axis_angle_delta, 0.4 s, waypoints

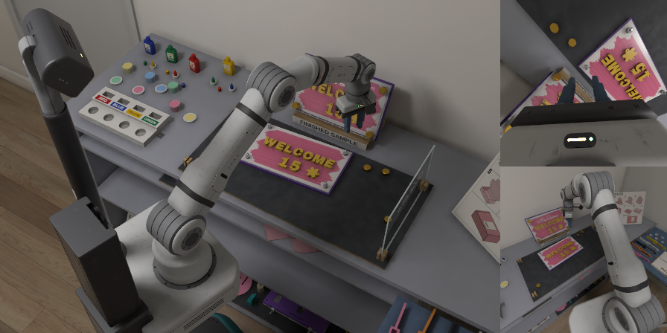R 730 50 160, 0 1 -100, -96 27 0, 32. Base. Camera -318 -828 1487, 40 54 -74, 77 -63 -5

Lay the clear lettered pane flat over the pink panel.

position: 2.0 -8.2 6.7; rotation: 0.13 -0.07 -0.99 19.2
base: 0.0 0.0 0.0
